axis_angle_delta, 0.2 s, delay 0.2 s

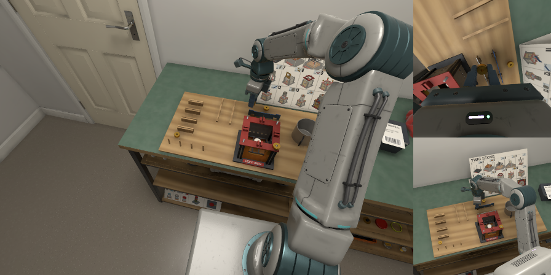R 608 97 133, 0 0 -100, 95 -32 0, 24. Camera -5 164 710, 57 11 -81, 19 -98 0

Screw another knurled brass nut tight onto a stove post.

position: -2.6 0.5 2.0; rotation: 0.00 0.00 1.00 35.2; gripper: 1.8
